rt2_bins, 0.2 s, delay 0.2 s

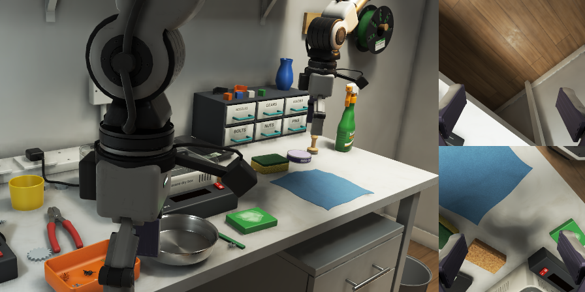R 316 -453 184, 0 0 -100, 0 100 0, 96. L 563 247 204, 0 0 -100, 0 100 0, 96. Camera 470 631 477, 6 -95 -31, -99 -8 7

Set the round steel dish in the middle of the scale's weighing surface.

0 128 128 111 128 128 128 0 128 128 111 128 128 128 0
